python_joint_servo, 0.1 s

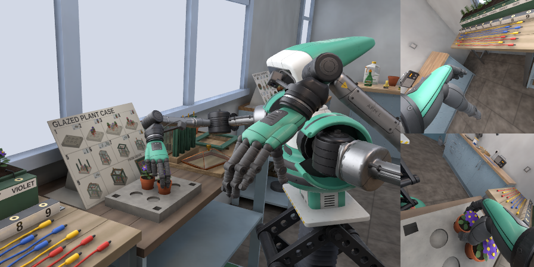R joints 78 37 -66 86 112 -79 -55, 494 -53 69, -11 10 -99, -16 98 12, 44, tips 15 17 125, 24 75 125, 6 75 125, -10 43 56, -22 42 51. L joints 98 117 -46 122 95 -95 31, 299 484 302, 0 0 -100, -91 -42 0, 96, tips 15 12 123, 21 -106 124, 4 -106 125, -13 -107 122, -28 -104 102. Torso joints 219. Base. Camera 426 1081 550, -4 -96 -26, -100 3 5
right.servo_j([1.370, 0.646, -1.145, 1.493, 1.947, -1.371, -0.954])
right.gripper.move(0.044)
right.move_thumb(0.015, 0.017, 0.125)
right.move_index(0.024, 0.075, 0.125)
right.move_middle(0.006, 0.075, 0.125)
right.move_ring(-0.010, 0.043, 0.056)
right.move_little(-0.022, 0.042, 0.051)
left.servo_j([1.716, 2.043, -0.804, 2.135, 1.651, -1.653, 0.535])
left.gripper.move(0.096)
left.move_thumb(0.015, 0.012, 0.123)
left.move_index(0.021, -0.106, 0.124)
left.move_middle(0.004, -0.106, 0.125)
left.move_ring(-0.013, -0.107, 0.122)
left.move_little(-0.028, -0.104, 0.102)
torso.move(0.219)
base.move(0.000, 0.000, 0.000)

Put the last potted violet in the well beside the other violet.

right.servo_j([1.372, 0.646, -1.144, 1.494, 1.948, -1.373, -0.952])
right.gripper.move(0.030)
right.move_thumb(0.015, 0.018, 0.124)
right.move_middle(0.006, 0.074, 0.125)
right.move_ring(-0.010, 0.044, 0.056)
